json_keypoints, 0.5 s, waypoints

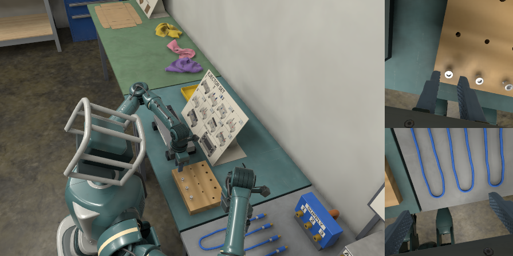R 384 -251 247, 0 0 -100, 0 -100 0, 110. L 354 142 79, 0 0 -100, -1 -100 0, 26. Base. Camera 15 -673 1140, 32 66 -68, 92 -39 5
{"right": {"points": [383.4, -251.9, 366.8, 383.5, -186.4, 247.0, 383.8, -316.4, 246.5]}, "left": {"points": [353.8, 142.1, 199.3, 353.5, 119.4, 79.2, 354.0, 165.1, 79.3]}, "base": [0.0, 0.0, 0.000]}

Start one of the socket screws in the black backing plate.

{"left": {"points": [354.1, 142.4, 176.7, 353.8, 119.8, 56.7, 354.2, 165.5, 56.8]}, "base": [0.1, -0.1, 0.000]}
